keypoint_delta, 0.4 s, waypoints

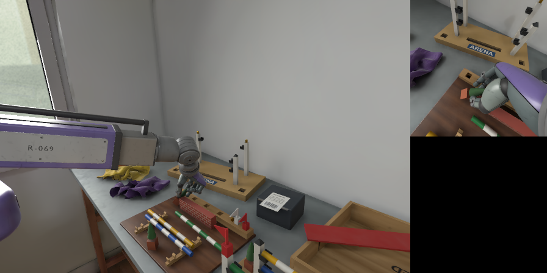R -98 452 762, -46 89 6, 62 27 74, 22, tips 15 29 122, 24 66 123, 6 65 123, -9 31 78, -19 32 71. Base. Camera 512, -1 30 95, 100 4 0

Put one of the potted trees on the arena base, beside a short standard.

R500500500507502509493496491t500504500i500494499m500492500r500500500l501500500 B500500500
